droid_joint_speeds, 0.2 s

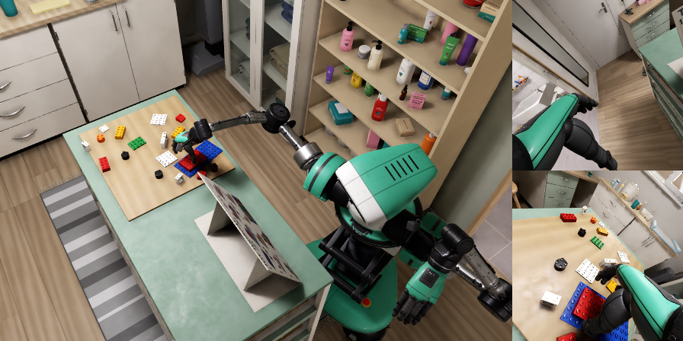R joints 78 111 -40 92 69 -96 71, 371 -674 85, 3 3 -100, 1 -100 -3, 78, tips 15 0 124, 24 93 125, 7 94 125, -10 41 64, -21 39 58. L joints 156 61 -70 103 99 -115 44, 425 280 280, 1 0 -100, -100 0 -1, 96, tips 15 12 123, 21 -106 124, 4 -106 125, -13 -107 122, -28 -104 102. Torso joints 74. Base. Camera 1065 276 1412, -48 -41 -78, -66 75 1

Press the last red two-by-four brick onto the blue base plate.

[0.02, 0.02, -0.04, -0.02, 0.02, 0.04, -0.02, 0.19, 0.000, 0.000, 0.000, 0.000, 0.000, 0.000, 0.000, 0.000, 0.000, 0.000, -0.005, 0.003, 0.000, 0.000, 0.000, 0.02, -0.03, 0.01, 0.01, 0.01, -0.02, 0.03, 0.00, 0.000, 0.000, 0.000, 0.000, 0.000, 0.000, 0.000, 0.000, 0.000, 0.000, 0.000, 0.000, 0.000, 0.000, 0.000, 0.000, -0.015, -0.026, 0.02]
